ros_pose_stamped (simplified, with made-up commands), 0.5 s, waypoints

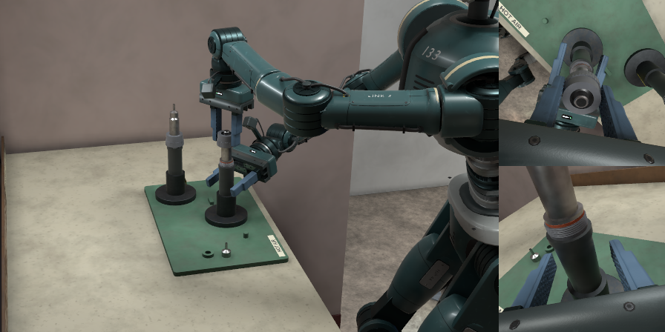R 518 -55 94, 62 74 -25, 77 -64 0, 62. L 512 -61 205, 0 0 -100, 81 -59 0, 40. Base. Camera 446 1577 895, 1 -91 -42, -100 -2 2
right_pose: {position: {x: 0.5175, y: -0.0545, z: 0.0936}, orientation: {x: -0.717, y: -0.332, z: -0.555, w: 0.260}}
right_gripper: {position: 0.0624}
left_pose: {position: {x: 0.5120, y: -0.0613, z: 0.2049}, orientation: {x: 0.891, y: 0.454, z: -0.002, w: 0.000}}
left_gripper: {position: 0.0399}
base: {forward: 0.0000, left: 0.0000, turn_left: 0.000}

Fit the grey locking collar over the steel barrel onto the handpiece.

right_pose: {position: {x: 0.5171, y: -0.0538, z: 0.0935}, orientation: {x: -0.715, y: -0.332, z: -0.558, w: 0.260}}
right_gripper: {position: 0.0009}
left_pose: {position: {x: 0.5120, y: -0.0613, z: 0.1729}, orientation: {x: 0.891, y: 0.453, z: 0.001, w: -0.002}}
left_gripper: {position: 0.0342}
base: {forward: -0.0003, left: 0.0000, turn_left: 0.000}
